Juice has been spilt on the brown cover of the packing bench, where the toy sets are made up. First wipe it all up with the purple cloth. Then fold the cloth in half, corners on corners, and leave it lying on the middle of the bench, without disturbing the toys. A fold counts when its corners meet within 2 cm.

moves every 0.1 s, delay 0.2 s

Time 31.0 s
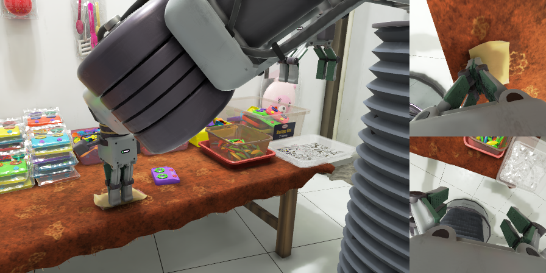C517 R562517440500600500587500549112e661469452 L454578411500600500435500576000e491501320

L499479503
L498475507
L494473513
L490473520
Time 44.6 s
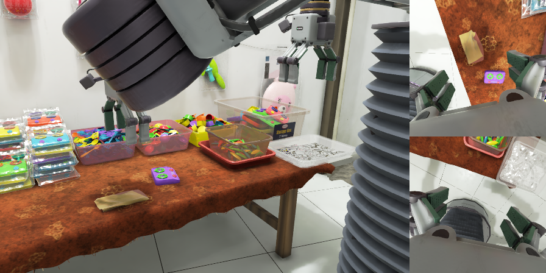C517 R562517440500600500587500549112e661470452 L456547422500600500441500581112e487493326

hold
hold
L501498500
hold
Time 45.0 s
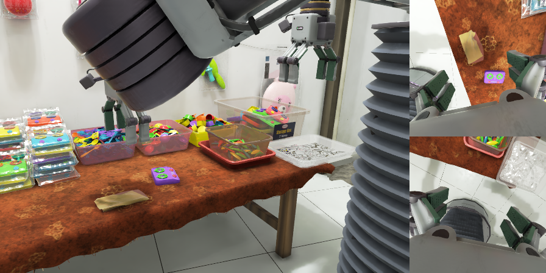C517 R562517440500600500587500549112e661470452 L456547422500600500441500581112e487493326

hold
L500498500
hold
hold
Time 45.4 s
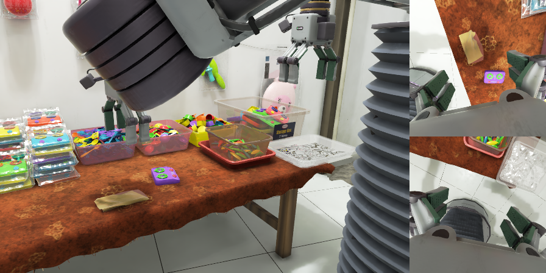C517 R562517440500600500587500549112e661470452 L456547422500600500441500581112e487493326

hold
hold
hold
hold
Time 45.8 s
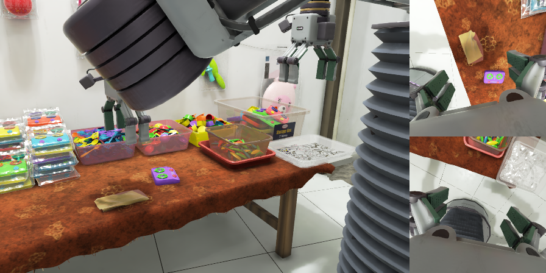C517 R562517440500600500587500549112e661470452 L456547422500600500441500581112e487493326

hold
hold
hold
hold
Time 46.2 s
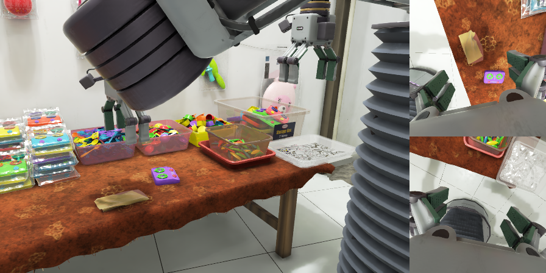C517 R562517440500600500587500549112e661470452 L456547422500600500441500581112e487493326

hold
hold
hold
hold
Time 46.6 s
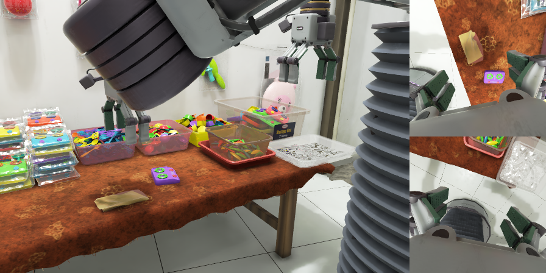C517 R562517440500600500587500549112e661470452 L456547422500600500441500581112e487493326

done
